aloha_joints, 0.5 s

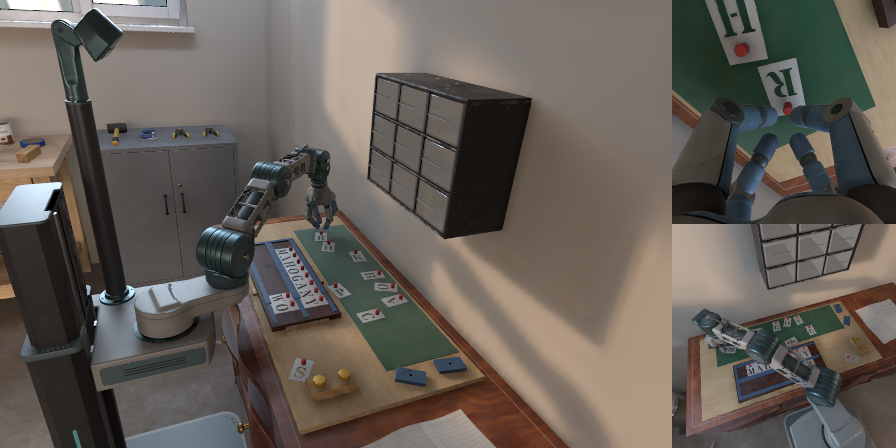R joints -11 -35 55 45 8 72 -63, 635 411 64, 14 7 -99, -17 98 5, 26, tips 0 -23 158, 22 0 157, 0 23 158, -22 0 157. Torso joints 511. Base. Camera 91 -989 775, 36 83 -43, 93 -37 4
[-0.183, -0.603, 0.954, 0.785, 0.145, 1.251, -1.098, 0.16, 0.000, -0.023, 0.158, 0.022, 0.000, 0.157, 0.000, 0.023, 0.158, -0.022, 0.000, 0.157, 0.511, 0.000, 0.000, 0.000]

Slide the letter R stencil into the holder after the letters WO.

[-0.292, -0.440, 1.030, 0.645, 0.057, 1.411, -1.238, 0.16, 0.000, -0.023, 0.158, 0.023, 0.000, 0.157, 0.000, 0.023, 0.157, -0.023, 0.000, 0.157, 0.511, 0.000, 0.000, 0.000]
